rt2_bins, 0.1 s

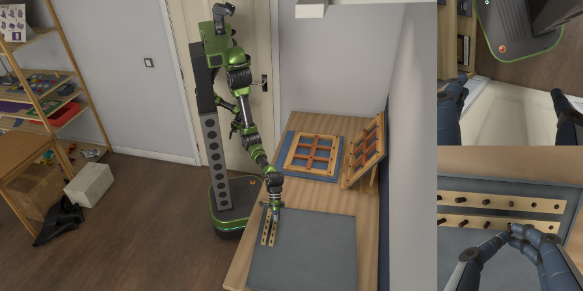R 124 -761 834, 1 0 -100, 24 97 1, 0, tips 0 -7 145, 12 10 147, -12 4 145. L 90 215 684, 7 -3 -100, -92 39 -7, 126, tips 0 75 145, 12 -74 147, -12 -74 147. Base. Camera -142 -1860 2205, 2 80 -60, 98 -13 -13

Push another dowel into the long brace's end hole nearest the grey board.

0 132 132 137 129 128 130 255 128 128 128 128 128 128 128 128 128 128 128 128 128 128 128 0 128 128 128 128 128 128 128 128 128 128 128 128
